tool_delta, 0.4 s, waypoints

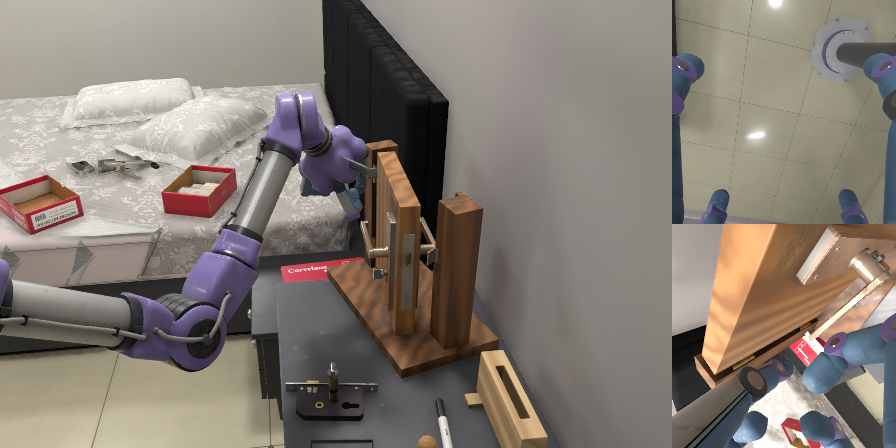R 34 558 1154, 41 75 52, -91 41 12, 14, tips 0 0 178, 34 0 132, 0 34 132, -35 0 132. L -896 320 1067, 0 100 0, 90 0 -43, 195, tips 0 110 179, 110 0 179, 0 -110 179, -110 0 179. Camera 872, -1 49 87, 100 2 0

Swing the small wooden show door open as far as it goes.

R434381411450470504501t500500500i500500500m500500500r500500500 L500500500500500500500
